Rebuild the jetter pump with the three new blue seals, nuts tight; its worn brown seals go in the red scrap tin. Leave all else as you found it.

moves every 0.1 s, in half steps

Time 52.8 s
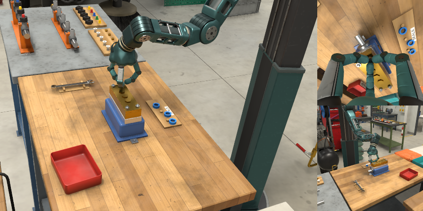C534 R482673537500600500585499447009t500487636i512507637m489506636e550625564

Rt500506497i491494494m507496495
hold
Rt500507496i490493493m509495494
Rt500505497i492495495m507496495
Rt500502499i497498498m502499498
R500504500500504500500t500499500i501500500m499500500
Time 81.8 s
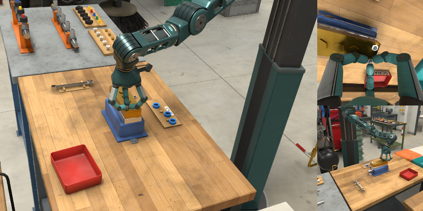C534 R489674501509599490518489402013t500486636i513508635m487508636e533606536

Rt500501501i499499501m501499501
Rt500504501i497498501m503498501
R500504497497494500500m504498501
R501506496497476500500t500504500i496498500m499500500
R501506496498454499500t500503498i495497497m505497497
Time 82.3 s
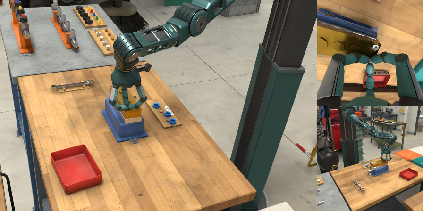C534 R489674501509599490524488404009t500488637i511507637m488507637e534608536

R501506496498422499500m505497496
R499506494498394499500t500503497i496498497
R501506496500382500500t500504497
R501506496499380502500
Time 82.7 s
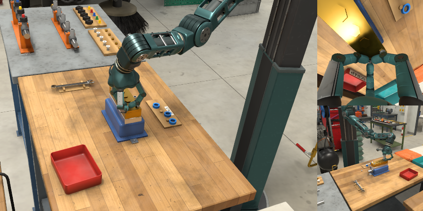C534 R489674501515599499580487441009t500488636i511506636m489507636e540619539

R503506497499378502500t500505497i495497497m506496497
R503506497499378502500t500506496i494496496m507496496
R503506497499378502500
R503506497499386502500t500507495i493496495m507495494
